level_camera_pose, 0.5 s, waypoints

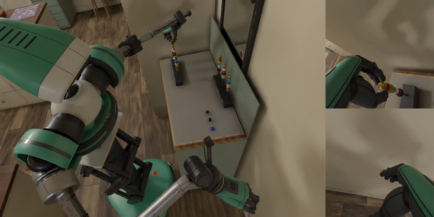R 118 708 182, 0 100 0, 97 0 -23, 96, tips 15 -12 123, 21 106 124, 4 106 125, -13 107 122, -28 104 102. L -56 826 1224, 0 100 0, 72 0 -70, 18, tips 15 -30 124, 24 -64 125, 7 -64 125, -10 -40 65, -22 -39 58. Base. Camera 1865, -11 78 61, 99 14 0
R530677296500600500597500477096t500500500i500500500m500500500r500500500l500500500 L486706556500600500572500430018t500500500i500500500m500500500r500500500l500500500 B500500500

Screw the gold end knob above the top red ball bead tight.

L486706556500600500588500453019i500500501m499500500l500500501
